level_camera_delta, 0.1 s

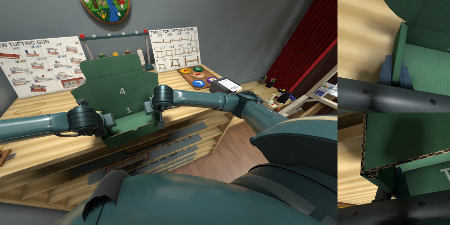R -70 392 400, -25 82 52, -92 -2 -40, 10. L -282 402 310, -24 82 52, 91 0 42, 9. Base. Camera 429, 0 71 70, 100 0 0

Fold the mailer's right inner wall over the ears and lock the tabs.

R500505501499502498498 L500507500501501500498 B500500500
